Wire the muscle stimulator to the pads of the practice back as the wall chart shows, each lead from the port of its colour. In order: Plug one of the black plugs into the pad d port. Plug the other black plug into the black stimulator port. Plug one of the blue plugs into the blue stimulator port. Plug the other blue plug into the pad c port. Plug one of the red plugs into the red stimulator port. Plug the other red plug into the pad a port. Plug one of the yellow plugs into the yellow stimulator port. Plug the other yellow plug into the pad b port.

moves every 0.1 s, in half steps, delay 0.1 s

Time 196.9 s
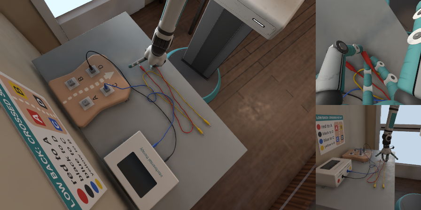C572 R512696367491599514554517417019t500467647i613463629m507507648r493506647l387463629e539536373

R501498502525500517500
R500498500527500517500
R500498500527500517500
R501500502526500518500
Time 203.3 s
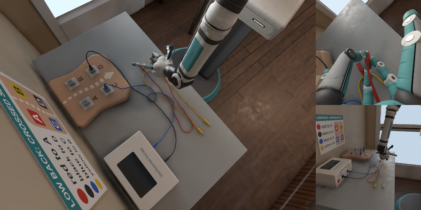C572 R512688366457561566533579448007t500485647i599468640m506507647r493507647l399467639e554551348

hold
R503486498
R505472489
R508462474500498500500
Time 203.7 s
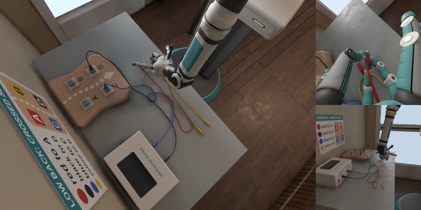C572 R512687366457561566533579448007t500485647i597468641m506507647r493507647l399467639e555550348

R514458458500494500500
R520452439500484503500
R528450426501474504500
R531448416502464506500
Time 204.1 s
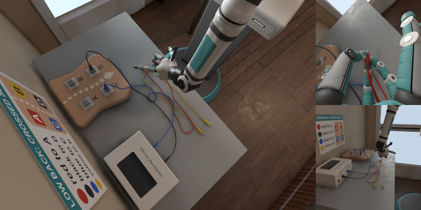C572 R515678356453561563536579450007t500485647i597468641m506507647r493507647l399467639e562543348

R531450410500458507500
R533456409500456507500
R533464409500456507500
R532472405500454507500
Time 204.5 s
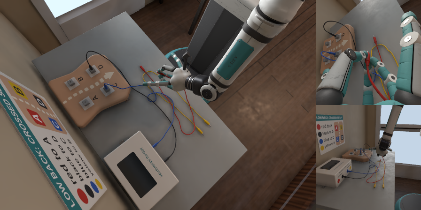C572 R522667336433558546545582463007t500485647i597468641m506507647r493507647l399467639e576537345

R533480402500454507500
R534488401500456507500
R534494401500456507500t500507496i499501500m496495496r506495496
R533502402499454506500i498501501m495494496r506494496l501500501
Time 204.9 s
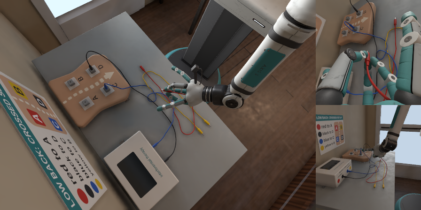C572 R529663313418553521550584480007t500485647i597468641m506507647r493507647l399467639e587537343

R533506402499454506500t500508496i497501502l502501501
R533510402500454507500i495501502
R533514402499454508500l501500501
R531516403497454507500l504501502
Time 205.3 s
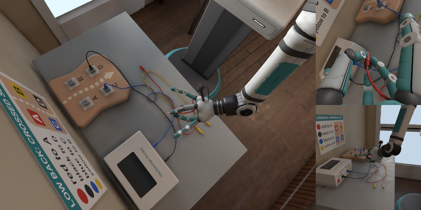C572 R536664290413549492549587498007t500485647i594470643m506507647r493507648l401468641e594541339

R531520403499454506500i498501501
R531528406499454506500l502501501
R530534409500456507500l503501501
R525548415500456507500l503501502
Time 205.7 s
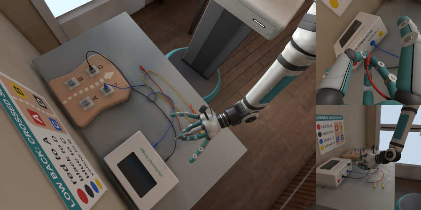C572 R544669268418545463543589514007t500485647i590471644m506507647r493507648l405469643e597549335

R521560423499458506500
R506562436500470503500l504501502
R491556447498482501500l501500500
R481544460497490500500
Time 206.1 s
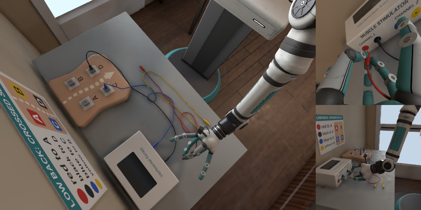C572 R549681249430541442533591525007t500485647i589471645m506507647r493507648l408470644e595563331

R477530472l501500500
R477518482
R482512489
R489506495t500505497i502499499m496496497r505495496l499500500
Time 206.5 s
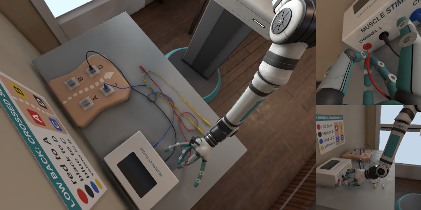C572 R545688241432541439532591526007t500485647i589471645m506507647r493507648l410471645e592573329

Ri504499498l497499498
R500496503i505498498l496499498
Ri505499498l496499498
hold
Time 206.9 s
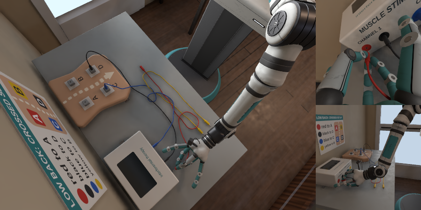C572 R544689241432541439532591526007t500485647i592470643m506507647r493507647l408470643e591575329

Ri502499499l497499499
hold
R500496503
Rl499499499
Rl498499498
hold
Rl500501500
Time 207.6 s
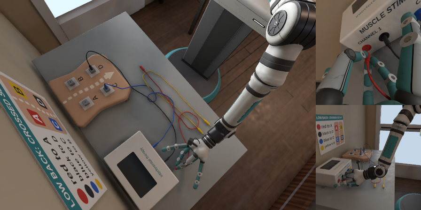C572 R544689241432541439532591526007t500485647i596468642m506507647r493507647l403468641e591574329

R498498501
R496500498500500503500
R493502497498500504500
R493502497
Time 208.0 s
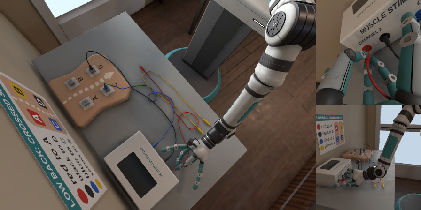C572 R543689240432540439531592526007t500485647i596468642m506507647r493507647l403469641e591575329

R493500497
R495496496
R494496499
R494498499
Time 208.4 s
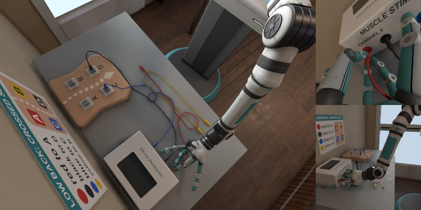C572 R542690239432539439530592525007t500485647i596468642m506507647r493507647l403469641e590577329

R494498499
R496500501
R497502500
R497506500t500507497m495495497l502500501
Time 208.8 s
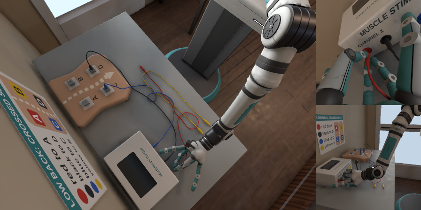C572 R541690238432539439530592525007t500485647i596468642m506507647r493507647l403469641e590578329

R494506499i499501501r506494496l503500502
R494504499t500508497i498501501m495494496l504501502
R494504499i497501501l504501502
R493502497i498501501
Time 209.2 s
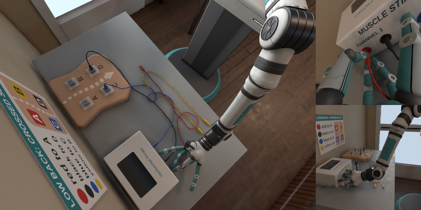C572 R541691238431539438530592525007t500486646i595469643m506508648r493508648l406469643e590579329

R490500497i497501502l503501501
Ri496501502l503501501
hold
Ri499500500
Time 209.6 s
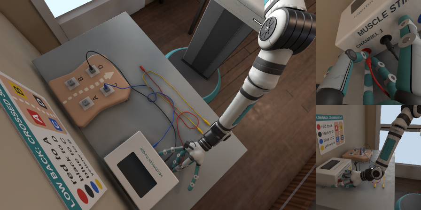C572 R540692238431539438530592525007t500487646i591470645m506509648r494509648l410471644e589580329

Ri499500500r506492495
Rt500506497
R498498501t500504498i504499498m497495496r504495496l495498498
R500496503t500498499i515495491m501501498r499501498l488496493
R501496502t500494500i516495491m505506498r495506498l483495490
R501496502i513496491m505507499r495507499l484495489
